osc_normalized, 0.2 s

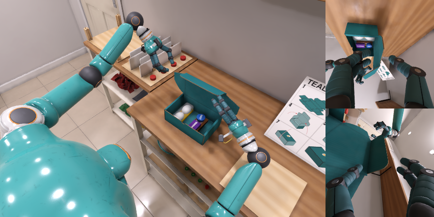R 577 -128 1081, 34 90 28, -62 -1 78, 82, tips 0 -49 146, 12 54 145, -12 48 147. L 624 174 1089, 18 -60 -78, 98 13 13, 40, tips 0 29 145, 12 -28 147, -12 -28 147. Base. Camera 70 -309 1646, 47 45 -76, 66 -75 -4

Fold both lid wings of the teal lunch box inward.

[-0.027, -0.140, 0.044, 0.000, 0.000, 0.000, -0.28, 0.000, 0.000, 0.000, 0.000, 0.000, 0.000, 0.000, 0.000, 0.000, 0.000, 0.000, 0.000, 0.000, 0.000, 0.000, 0.37, 0.000, 0.000, 0.000, 0.000, 0.000, 0.000, 0.000, 0.000, 0.000, 0.000, 0.000, 0.000]
